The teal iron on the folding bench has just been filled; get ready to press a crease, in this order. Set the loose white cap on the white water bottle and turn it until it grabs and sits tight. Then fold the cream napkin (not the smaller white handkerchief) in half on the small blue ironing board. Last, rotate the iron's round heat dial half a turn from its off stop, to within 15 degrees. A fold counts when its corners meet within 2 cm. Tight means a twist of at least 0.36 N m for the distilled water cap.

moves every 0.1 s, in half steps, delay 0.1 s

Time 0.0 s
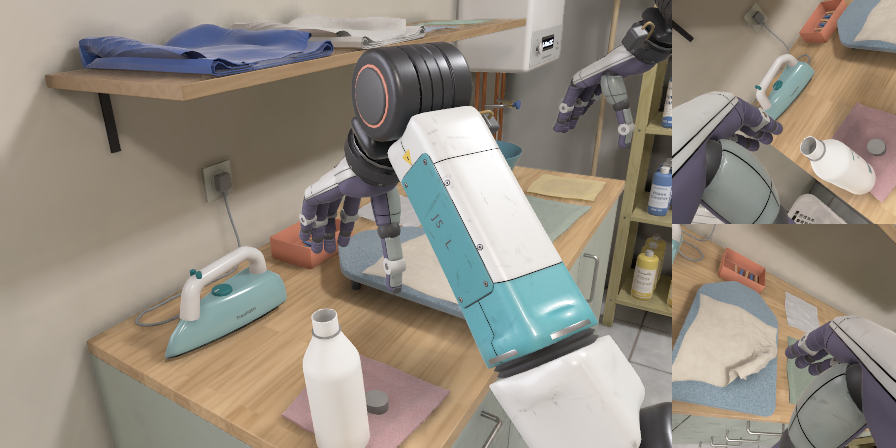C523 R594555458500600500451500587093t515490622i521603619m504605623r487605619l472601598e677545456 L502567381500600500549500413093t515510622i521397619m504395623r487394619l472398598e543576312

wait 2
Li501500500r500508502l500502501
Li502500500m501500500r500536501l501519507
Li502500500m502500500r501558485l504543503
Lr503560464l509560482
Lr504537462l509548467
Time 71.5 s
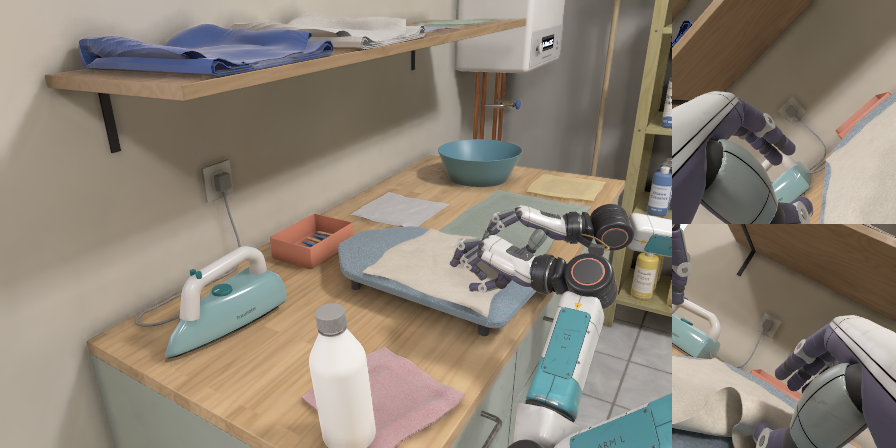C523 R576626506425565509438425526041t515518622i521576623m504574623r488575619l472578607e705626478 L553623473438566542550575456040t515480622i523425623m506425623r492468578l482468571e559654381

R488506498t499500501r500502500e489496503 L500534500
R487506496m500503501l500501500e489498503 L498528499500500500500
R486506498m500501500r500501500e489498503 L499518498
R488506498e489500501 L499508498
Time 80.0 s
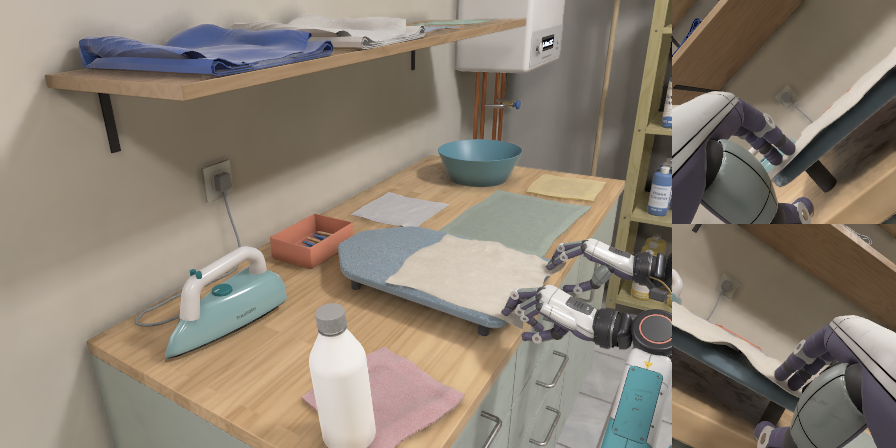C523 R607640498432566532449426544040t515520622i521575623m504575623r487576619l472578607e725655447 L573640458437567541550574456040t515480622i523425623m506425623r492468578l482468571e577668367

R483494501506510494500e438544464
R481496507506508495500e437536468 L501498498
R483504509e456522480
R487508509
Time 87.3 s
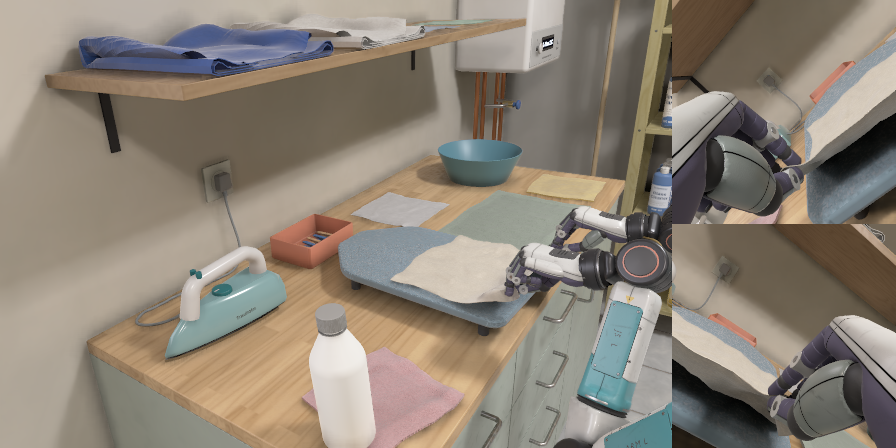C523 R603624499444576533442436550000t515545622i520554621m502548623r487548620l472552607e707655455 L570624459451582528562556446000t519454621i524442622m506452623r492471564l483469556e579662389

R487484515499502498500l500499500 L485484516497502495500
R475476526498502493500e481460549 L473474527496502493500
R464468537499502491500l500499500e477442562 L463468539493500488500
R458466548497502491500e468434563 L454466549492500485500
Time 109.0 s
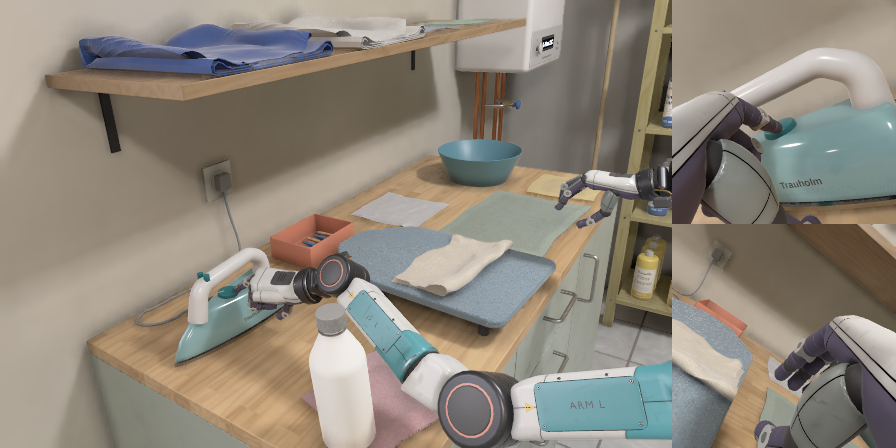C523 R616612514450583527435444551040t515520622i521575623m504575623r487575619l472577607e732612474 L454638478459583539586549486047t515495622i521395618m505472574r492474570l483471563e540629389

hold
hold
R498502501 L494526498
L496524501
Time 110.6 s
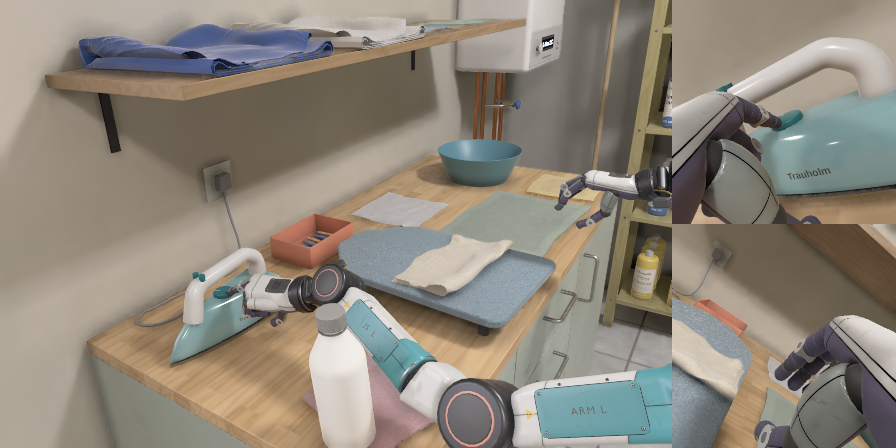C523 R615613514450583527435444551040t515520622i521575623m504575623r487575619l472577607e732613474 L451640475458582539585551486048t515495622i524391617m505472574r492474570l483471563e540629387

hold
L496512501
L497500503
L496492505i497510503
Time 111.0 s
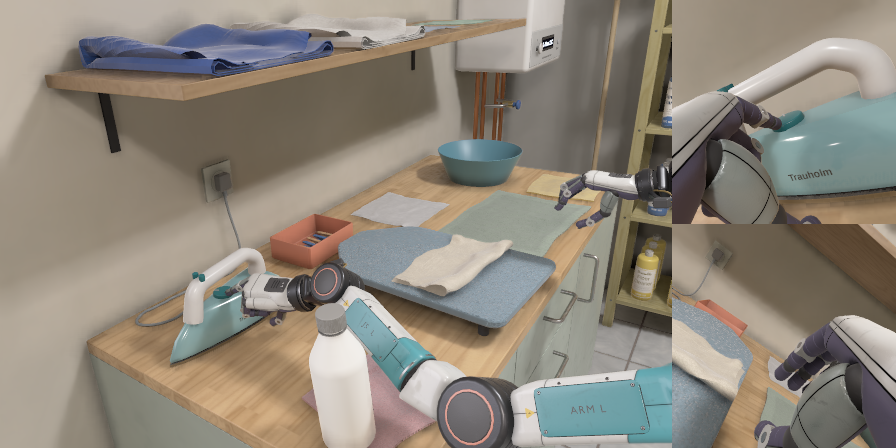C523 R615613514450583527435444551040t515520622i521575623m504575623r487575619l472577607e732613474 L451639476458582539586550486047t515495622i523393618m505472574r492474570l483471563e540629388

L496488505i498509503
L496492505i499507502
L496500505
L499514502
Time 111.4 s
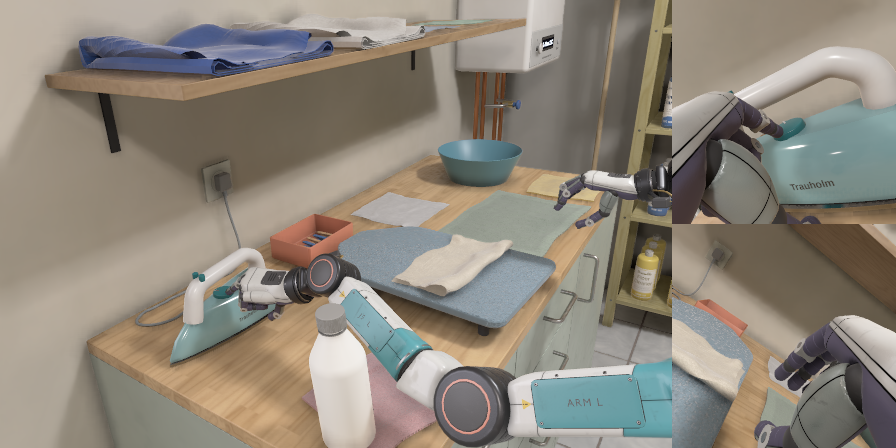C523 R615613515450583527435444551040t515520622i521575623m504575623r487575619l472577607e732613474 L450637476460584538587548486044t515495622i520400620m505472574r492474570l483471563e539626390

L500526500
L501534498
L499538498
L493530496
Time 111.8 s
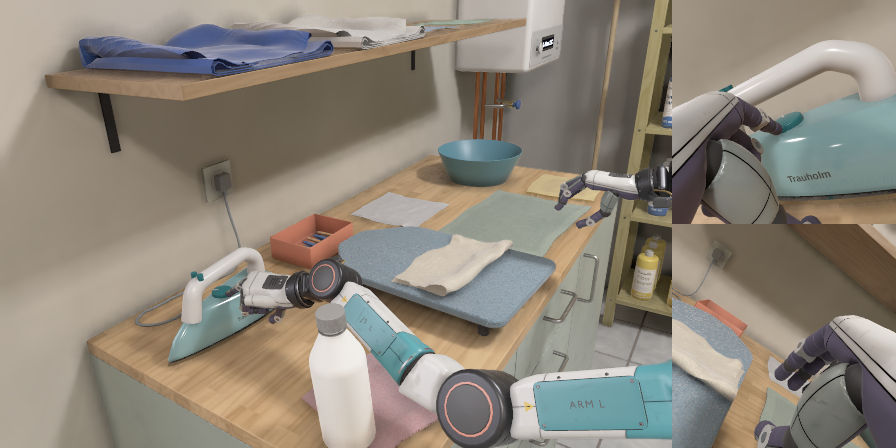C523 R615612514450583527435444551040t515520622i521575623m504575623r487575619l472577607e732613474 L451640476459582539586550487047t515495622i521394618m505472574r492474570l483471563e540628389

L487524494
L485522493
L488522498
L489520501
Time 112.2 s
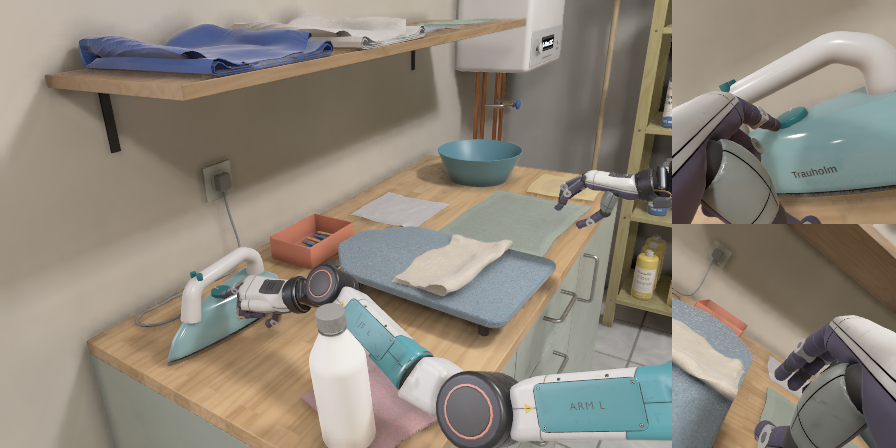C523 R615613514450583527435444551040t515520622i521575623m504575623r487575619l472577607e732613474 L449640475458582539586550487048t515495622i521392617m505472574r492474570l483471563e540628389

L489518501
L491518501
R498500501 L491520503
R496502501 L491520501
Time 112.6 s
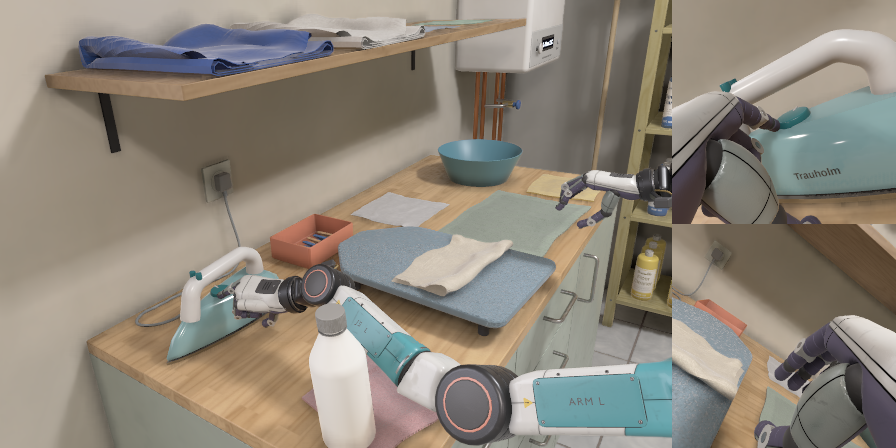C523 R616612514450583527435444551040t515520622i521575623m504575623r487575619l472577607e732613474 L447640476458582539586550487048t515495622i521392617m505472574r492474570l483471563e539626391

hold
hold
R498500501
Li498511504
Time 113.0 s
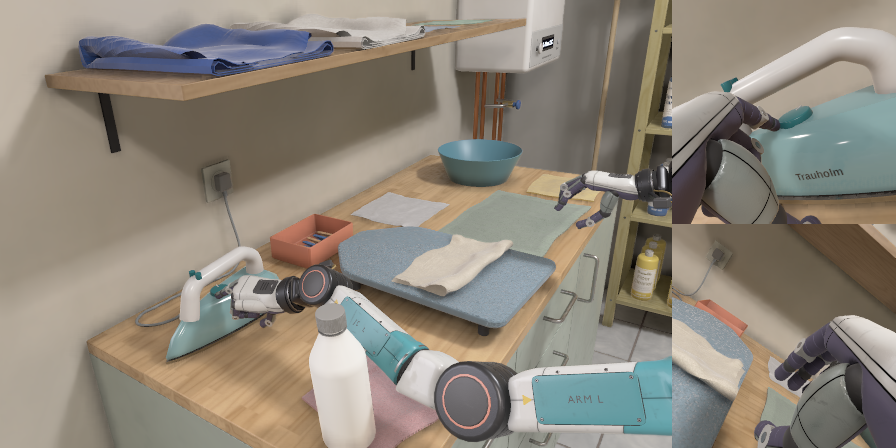C523 R615613514450583527435444551040t515520622i521575623m504575623r487575619l472577607e732613474 L446640476458582539586550487048t515495622i521392617m505472574r492474570l483471563e539625391

R500500500
hold
hold
Li498512504
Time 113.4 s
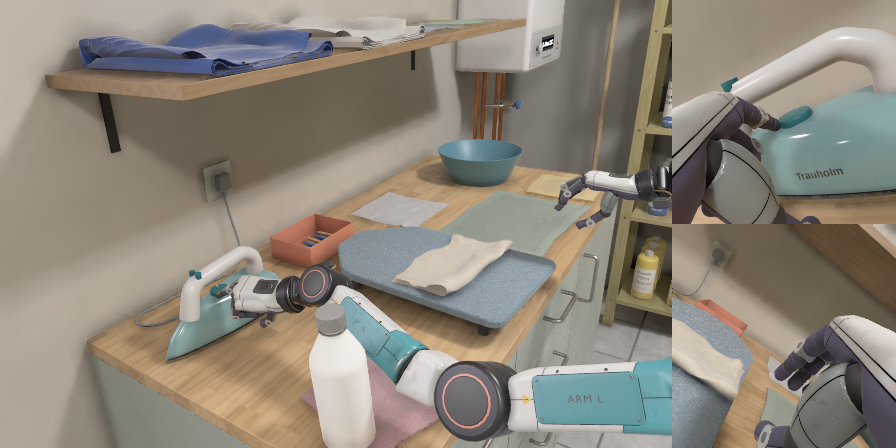C523 R615613514450583527435444551040t515520622i521575623m504575623r487575619l472577607e732613474 L446640476458582539586550487048t515495622i521392617m505472574r492474570l483471563e539625391

hold
Li497512504
hold
hold
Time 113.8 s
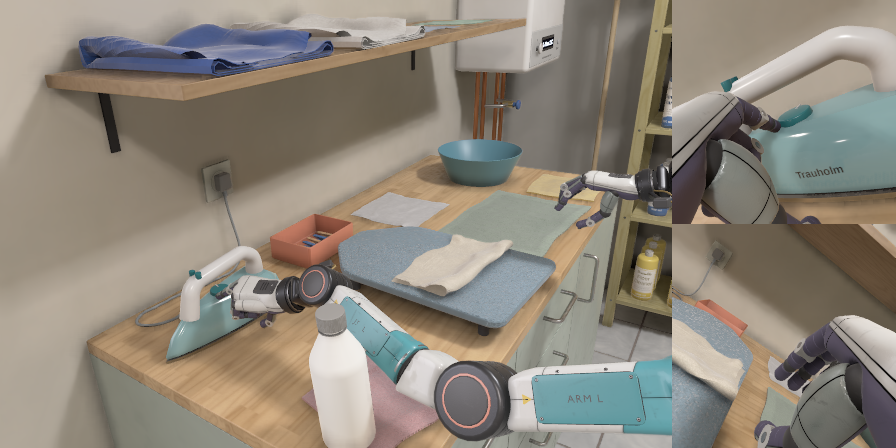C523 R615613514450583527435444551040t515520622i521575623m504575623r487575619l472577607e732613474 L446641476458582539586550487047t515495622i521394618m505472574r492474570l483471563e539625391

hold
hold
hold
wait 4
Li498511503
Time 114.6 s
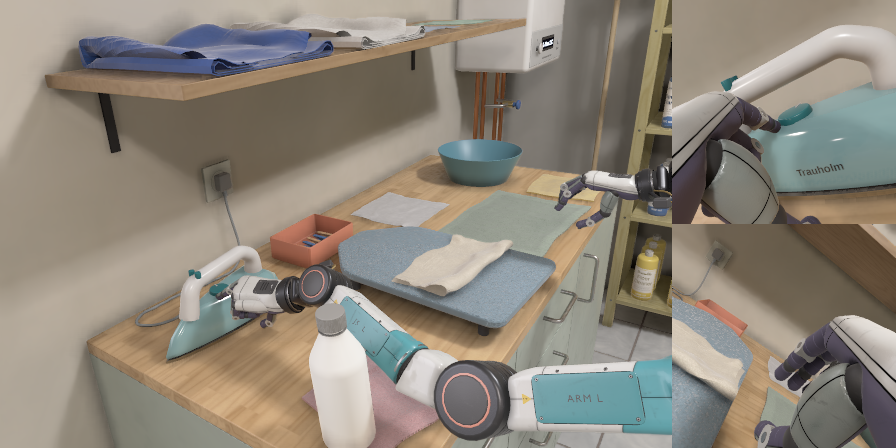C523 R615613514450583527435444551040t515520622i521575623m504575623r487575619l472577607e732613474 L446641476459583539586549486047t515495622i520394618m505472574r492474570l483471563e539625391

hold
hold
hold
hold
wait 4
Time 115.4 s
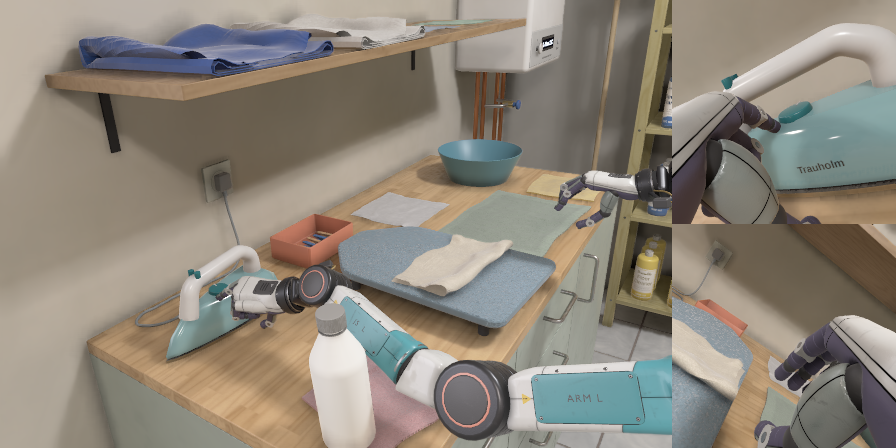C523 R615613514450583527435444551040t515520622i521575623m504575623r487575619l472577607e732613474 L446641476459583538586549486047t515495622i520394618m505472574r492474570l483471563e539625391

hold
hold
hold
hold
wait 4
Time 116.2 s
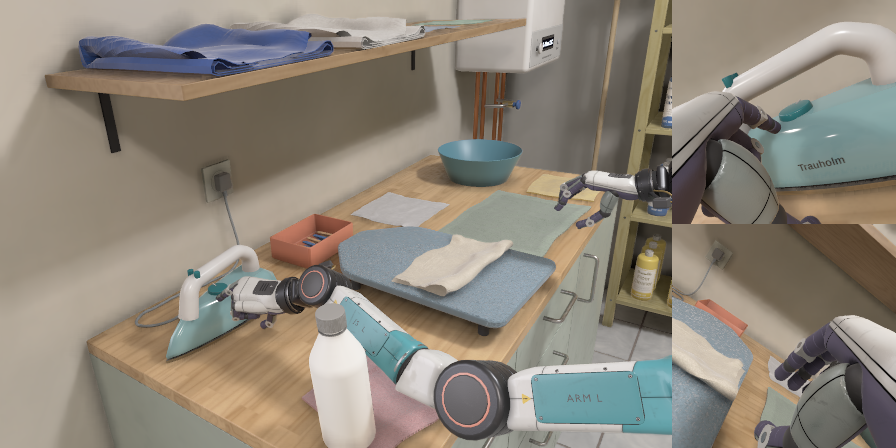C523 R615613514450583527435444551040t515520622i521575623m504575623r487575619l472577607e732613474 L446641476459583538586549486047t515495622i520395618m505472574r492474570l483471563e539625391

hold
hold
hold
hold
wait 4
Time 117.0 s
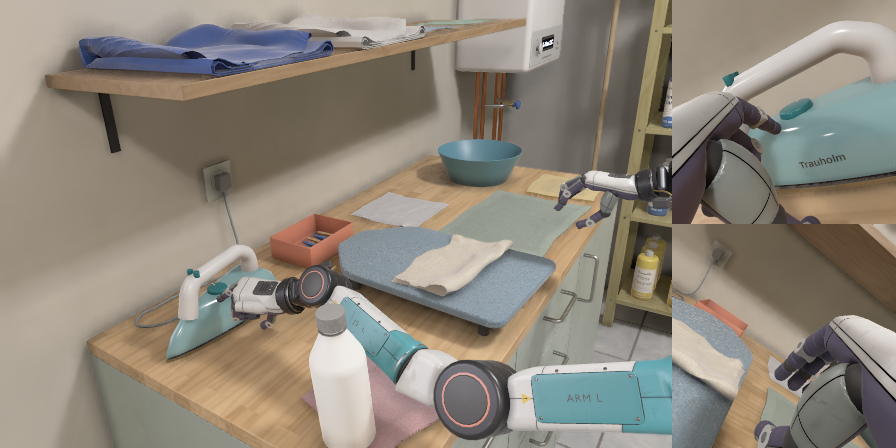C523 R615613514450583527435444551040t515520622i521575623m504575623r487575619l472577607e732613474 L446642476459583538586549486046t515495622i520396618m505472574r492474570l483471563e539625391

hold
hold
hold
hold
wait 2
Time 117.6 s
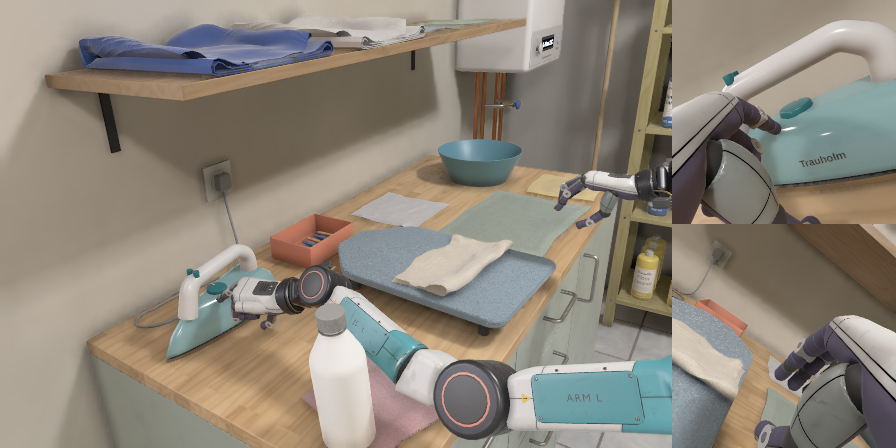C523 R615613514450583527435444551040t515520622i521575623m504575623r487575619l472577607e732613474 L446642476459583538586548486046t515495622i520396618m505472574r492474570l483471563e539625391

hold
hold
Li499509503
hold
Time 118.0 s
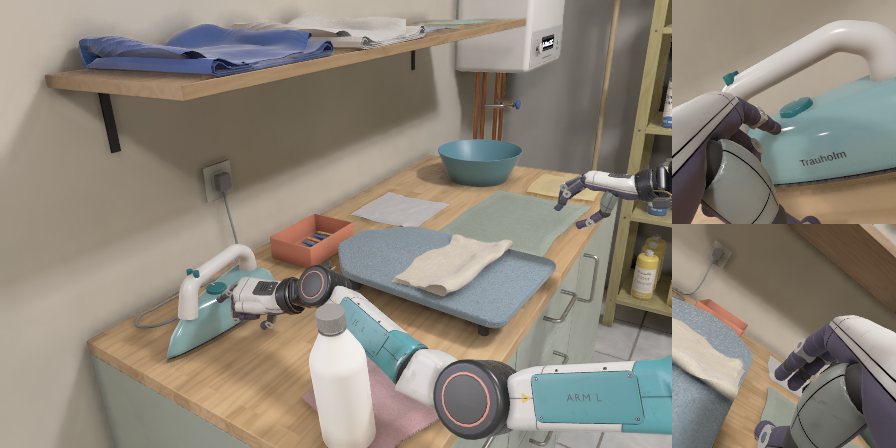C523 R615613514450583527435444551040t515520622i521575623m504575623r487575619l472577607e732613474 L446642476460583538586548486046t515495622i520396619m505472574r492474570l483471563e539625391

L498504499
L498496499
L499486498
R500498500 L499474498
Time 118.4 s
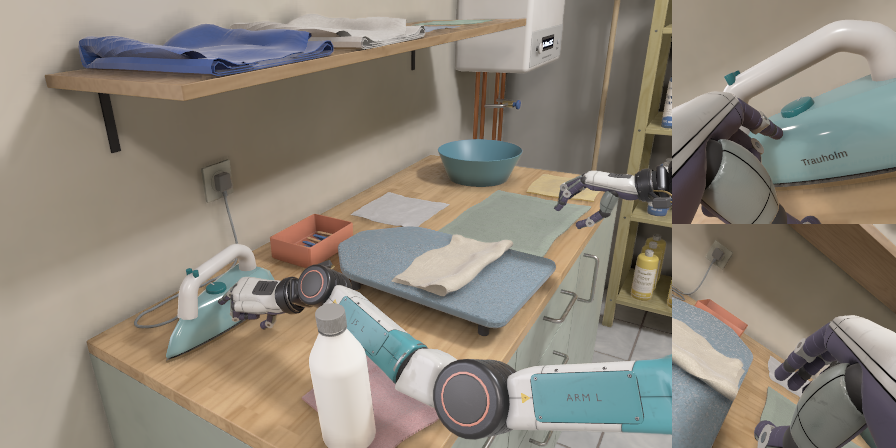C523 R615613515451583527435444551040t515520622i521575623m504575623r487575619l472577607e732613474 L446641476460584537587548486043t515495622i519403621m505472574r492474570l483471563e539624391

L498466499
L498470506
L497484516
L497492522
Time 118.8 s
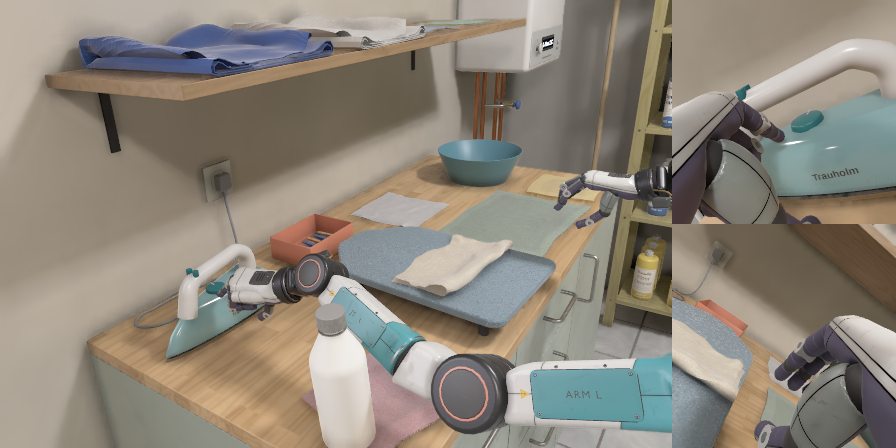C523 R615613514450583527435444551040t515520622i521575623m504575623r487575619l472577607e732612474 L446636476460584537587547486041t515495622i519405621m505472574r492474570l483471563e538622392

R501500498 L496500520
L497506516
L498512508
L498516499
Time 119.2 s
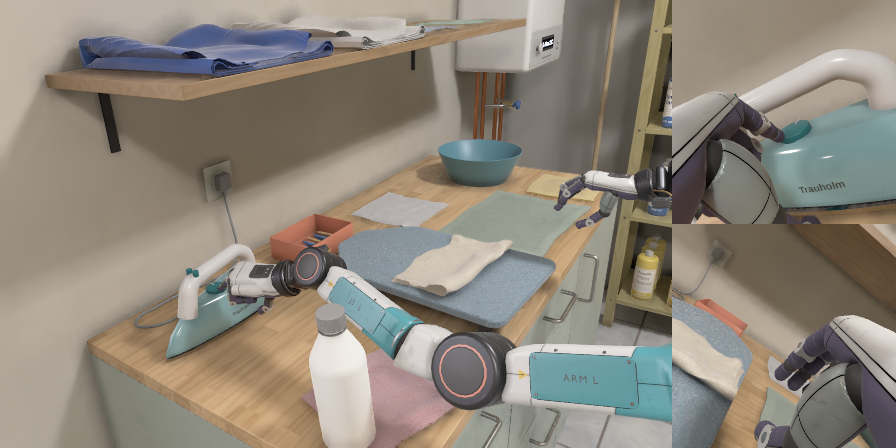C523 R615613515451583527435444551040t515520622i521575623m504575623r487575619l472577607e732613474 L445636480461584537587547486041t515495622i519405621m505472574r492474570l483471563e540617397

L501524496
L501530496
L499532498
L499532498
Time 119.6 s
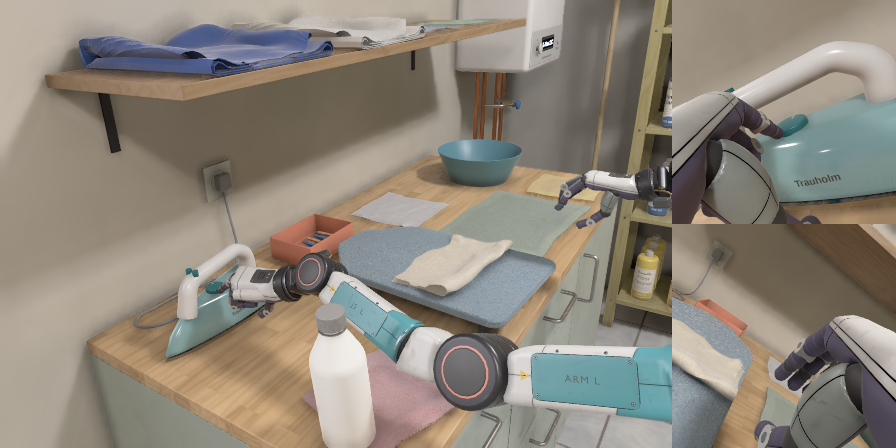C523 R615613514450583527435444551040t515520622i521575623m504575623r487575619l472577607e732613474 L445638480459583538586549486044t515495622i519400620m505472574r492474570l483471563e540619397

L499532498
hold
hold
hold
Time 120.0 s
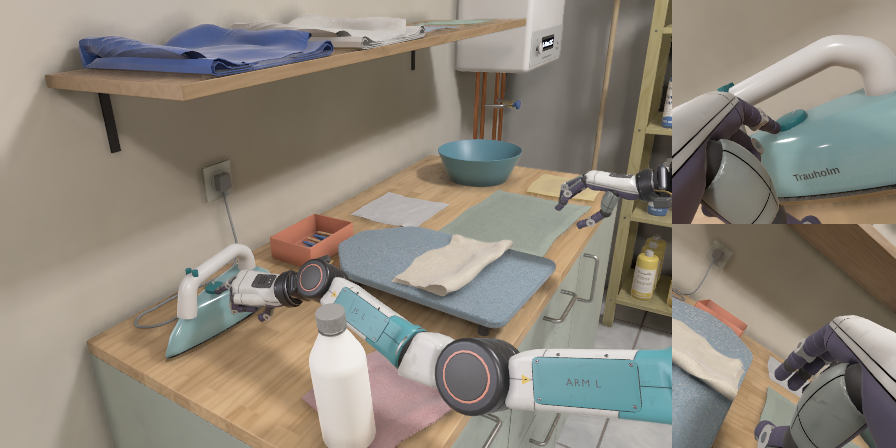C523 R616613514450583527435444551040t515520622i521575623m504575623r487575619l472577607e732613474 L445640480458582539585550487047t515495622i520394618m505472574r492474570l483471563e540620397

hold
L498506499
L498490499
L501478498
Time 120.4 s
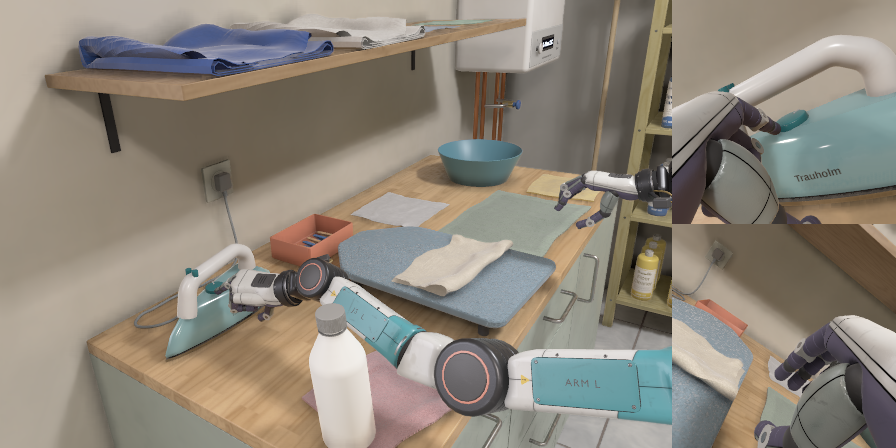C523 R615613515450583527435444551040t515520622i521575623m504575623r487575619l472577607e732613474 L444639480458582538586550487045t515495622i519397619m505472574r492474570l483471563e540620397

L505472497
L503476497
R500498500
R498500499
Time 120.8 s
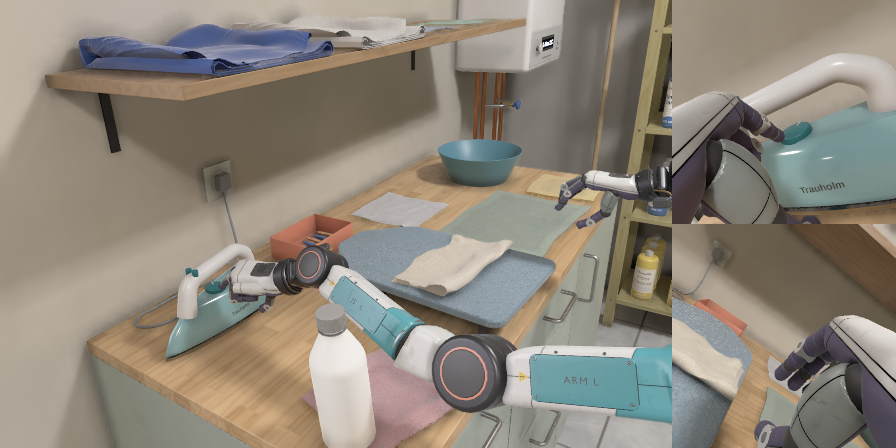C523 R615613515451583527435444551040t515520622i521575623m504575623r487575619l472577607e732613474 L445635480460584537587548486042t515495622i519405621m505472574r492474570l483471563e540618397

L499498498
hold
L501498504
L501496511
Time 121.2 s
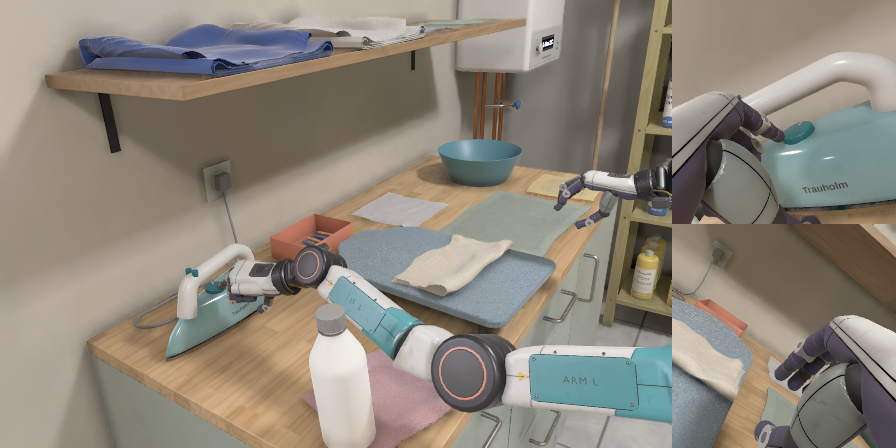C523 R615613515451583526435444551040t515520622i521575623m504575623r487575619l472577607e732613474 L445635480460584537587547486041t515495622i519405621m505472574r492474570l483471563e539618397

L500496519
L500496521
L500498521
L499500518
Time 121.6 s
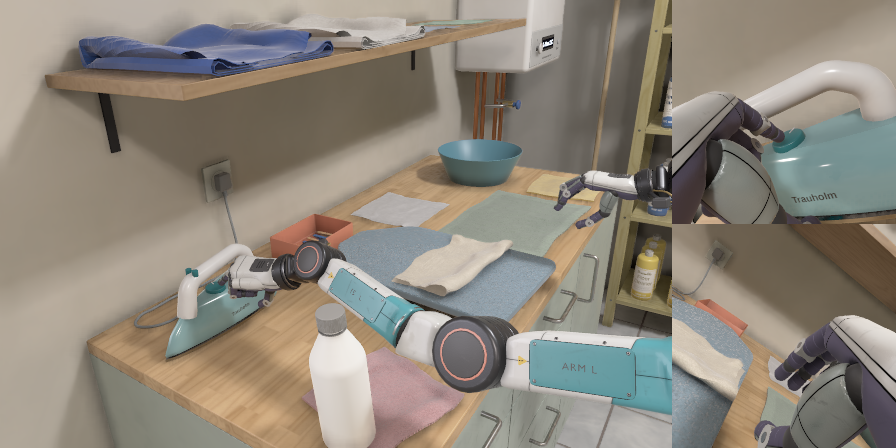C523 R615613515451583527435444551040t515520622i521575623m504575623r487575619l472577607e732613474 L445634484460584537587547486041t515495622i519405621m505472574r492474570l483471563e540614401

L500502515
L501500511
hold
R500498500
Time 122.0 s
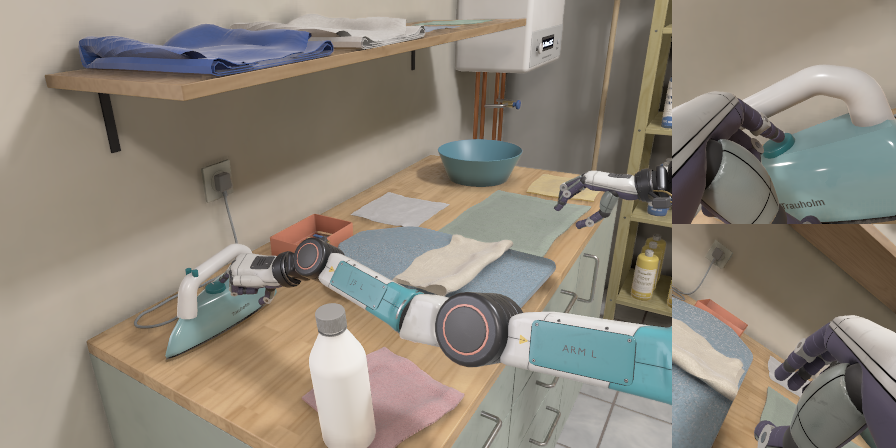C523 R615613514451583527435444551040t515520622i521575623m504575623r487575619l472577607e732613474 L445634487460584537587547486041t515495622i519405621m505472574r492474570l483471563e542607406

hold
hold
L498508499
L498514501
L501512502
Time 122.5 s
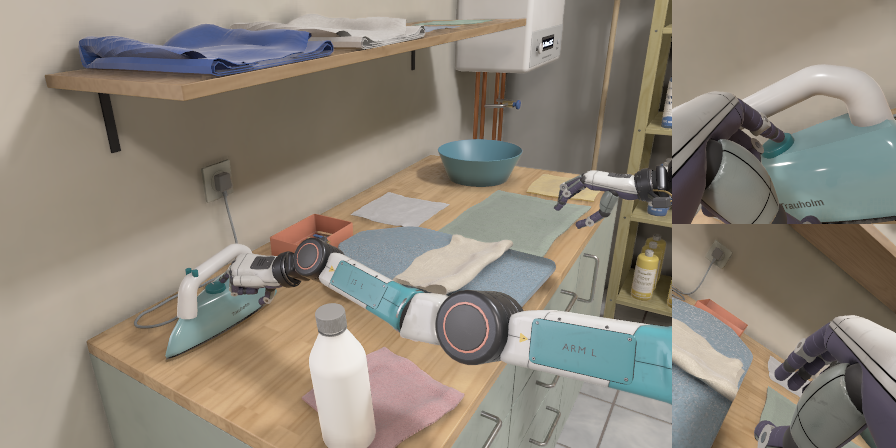C523 R615613515451583527435444551040t515520622i521575623m504575623r487575619l472577607e732613474 L444635487460584537587547486041t515495622i519405621m505472574r492474570l483471563e542606406

L502510499
L505518497
L507526496
L507534496
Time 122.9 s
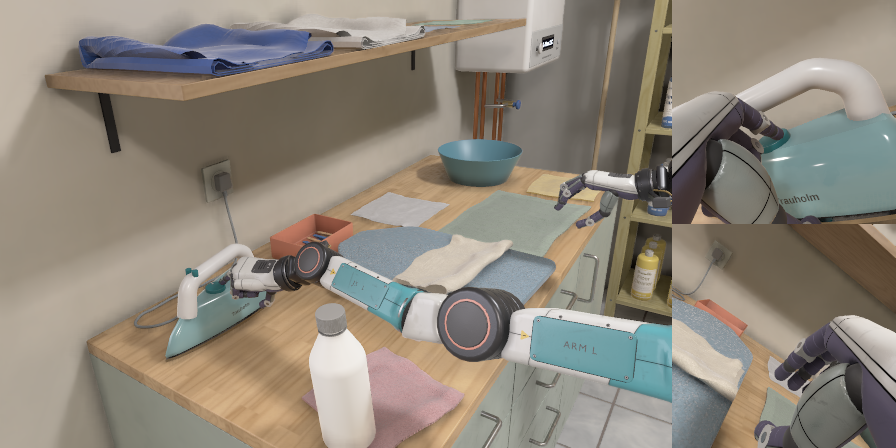C523 R615613515450583527435444551040t515520622i521575623m504575623r487575619l472577607e732613474 L445637487460583538587548486043t515495622i519401620m505472574r492474570l483471563e543607406

L507538496
L505534497
L501530496
hold
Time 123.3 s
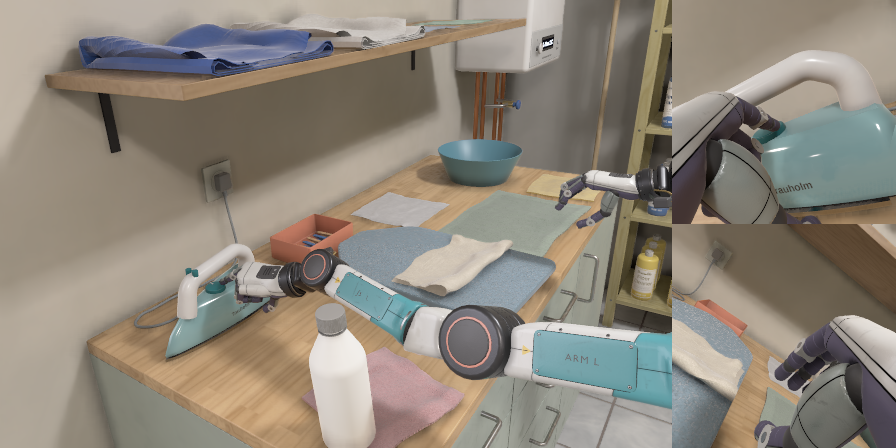C523 R616612514450583527435444551040t515520622i521575623m504575623r487575619l472577607e732613474 L446639487458582539586550487048t515495622i521392617m505472574r492474570l483471563e543612405

hold
L500526494
L499526496
L501526498
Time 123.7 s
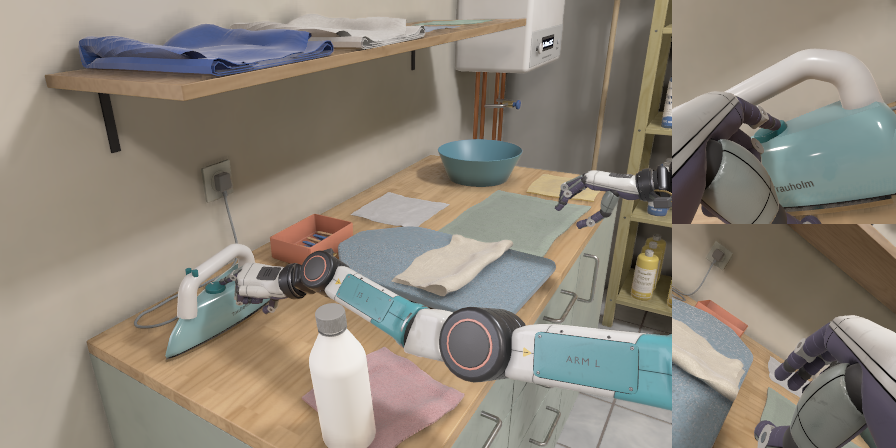C523 R615612514450583527435444551040t515520622i521575623m504575623r487575619l472577607e732613474 L446639487458582539585550487048t515495622i522392617m505472574r492474570l483471563e543613404

R498500501 L501526496
L502526492
L504526489
L504526487
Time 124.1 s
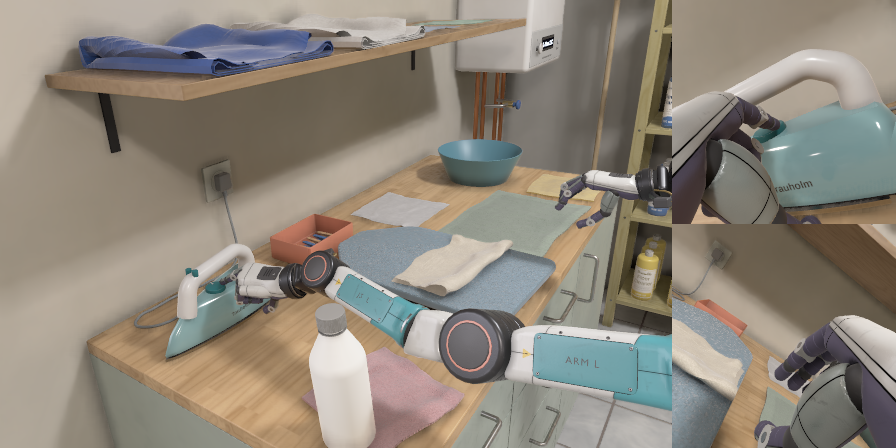C523 R616613515450583527435444551040t515520622i521575623m504575623r487575619l472577607e732613474 L446639487458582539585550487048t515495622i521391617m505472574r492474570l483471563e543614403

L501524484
L500524485
L500524487
L499524489
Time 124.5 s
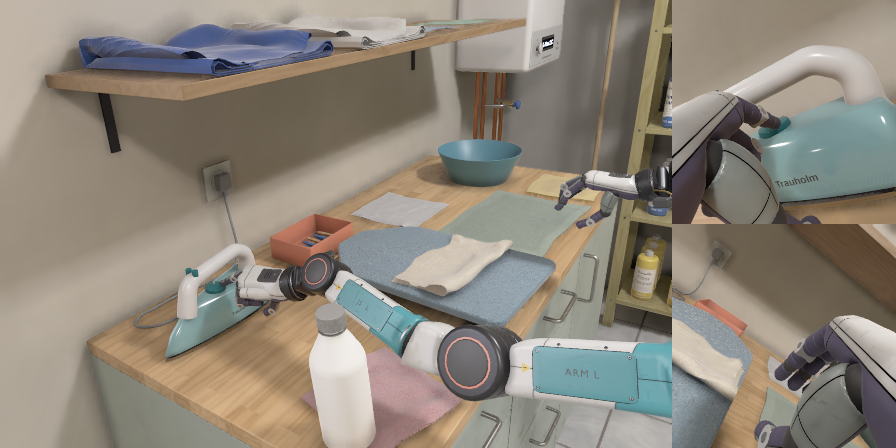C523 R615613514450583527435444551040t515520622i521575623m504575623r487575619l472577607e732613474 L447639485458582539585550486049t515495622i523390617m505472574r492474570l483471563e542618400

L499524491
hold
hold
L499524491
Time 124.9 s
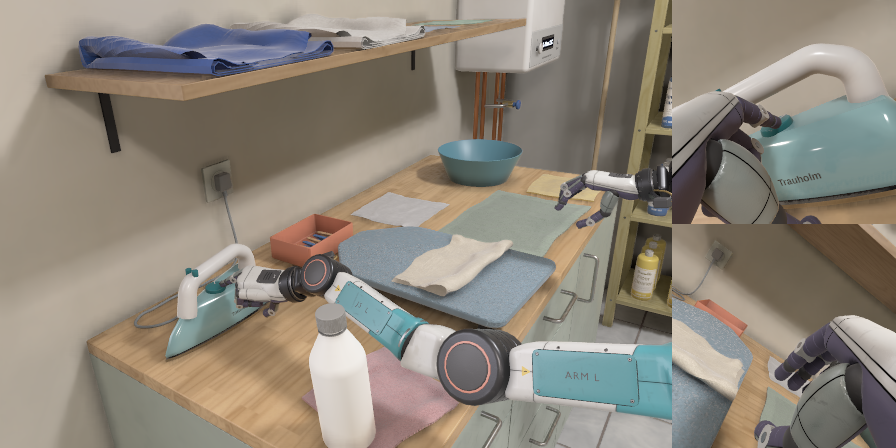C523 R615613514450583527435444551040t515520622i521575623m504575623r487575619l472577607e732613474 L447640484458582539585550486049t515495622i524391617m505472574r492474570l483471563e542618400

L495524488
L495522488
L493524488
L493524488
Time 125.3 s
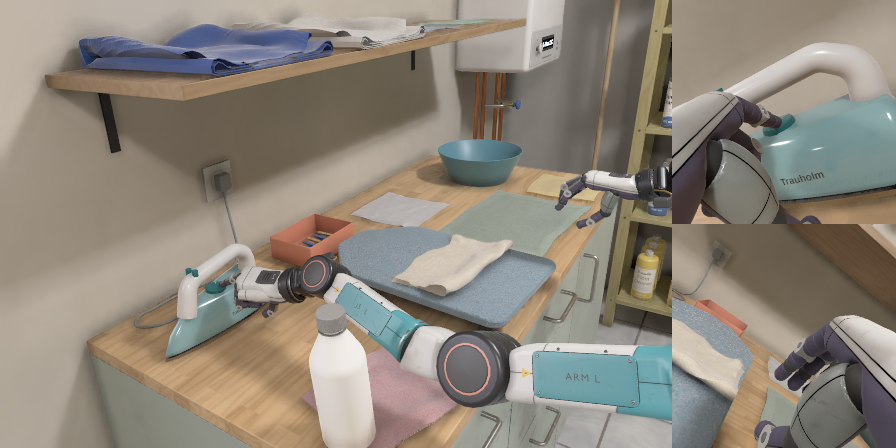C523 R616613514450583527435444551040t515520622i521575623m504575623r487575619l472577607e732613474 L447639483458582539585550486048t515495622i524391617m505472574r492474570l483471563e541619399

L492524485
L490524486
L490524486
L489524488
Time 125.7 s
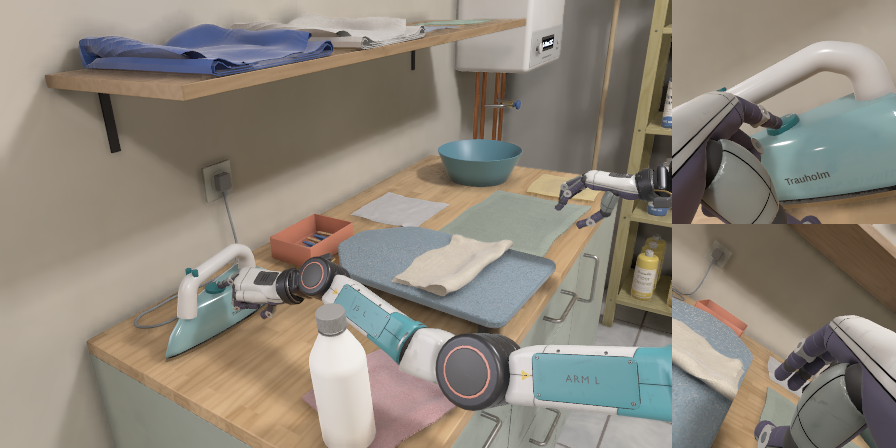C523 R616612514450583527435444551040t515520622i521575623m504575623r487575619l472577607e732613474 L446639482458582539585550486048t515495622i524392617m505472574r492474570l483471563e541619398

L491526489
L492526491
hold
hold
